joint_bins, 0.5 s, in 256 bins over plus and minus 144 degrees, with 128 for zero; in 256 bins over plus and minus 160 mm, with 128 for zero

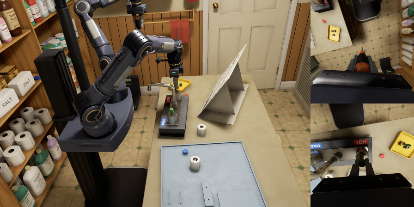R joints -35 57 18 77 -31 68 68, 415 149 151, 0 0 -100, 6 100 0, 17. L joints -23 -28 -38 89 -37 105 45, 188 490 381, 0 -1 -100, -94 34 -1, 29. Torso joints 575. Base. Camera 489 -1052 867, -14 81 -57, 99 10 -10

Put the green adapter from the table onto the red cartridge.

128 128 128 128 128 128 128 1 128 128 128 128 128 128 128 0 128 128 128 128
